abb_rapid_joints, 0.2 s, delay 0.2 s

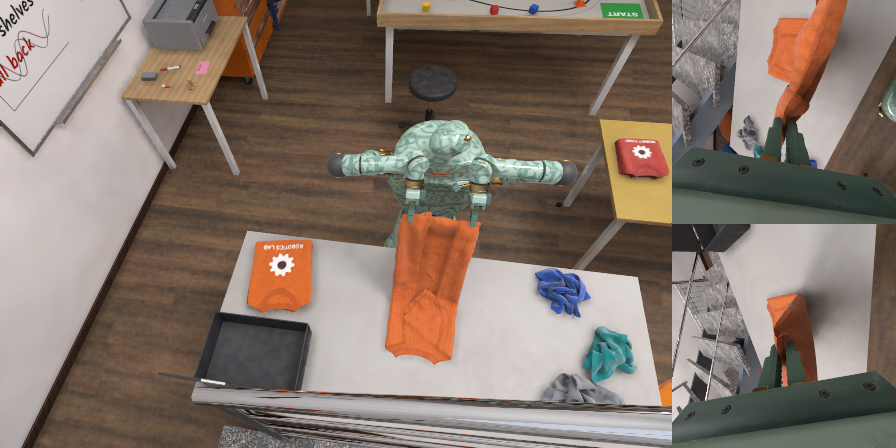R joints 147 30 -83 118 143 -119 39, 425 -88 395, 58 0 -81, -81 0 -58, 8. L joints 156 39 -91 120 145 -113 29, 422 135 405, 57 0 -82, -82 -1 -57, 8. Torso joints 232. Base. Camera 1308 -83 1766, -51 -17 -85, -18 98 -9
T_ROB_R: MoveAbsJ [147.3,30.1,-82.5,117.6,142.9,-119.2,39.4], vmax, fine, tool0;
T_ROB_R: g_MoveTo 8.3;
T_ROB_L: MoveAbsJ [156.1,38.7,-90.9,119.7,144.8,-112.7,28.9], vmax, fine, tool0;
T_ROB_L: g_MoveTo 7.6;
Set_torso [231.8];
Set_base [0.0,0.0,0.0];

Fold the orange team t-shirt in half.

T_ROB_R: MoveAbsJ [146.3,29.8,-83.3,115.6,145.0,-119.0,37.8], vmax, fine, tool0;
T_ROB_R: g_MoveTo 8.1;
T_ROB_L: MoveAbsJ [154.9,38.3,-91.7,117.9,146.9,-113.0,27.6], vmax, fine, tool0;
T_ROB_L: g_MoveTo 4.9;
Set_base [-0.1,-0.1,0.0];
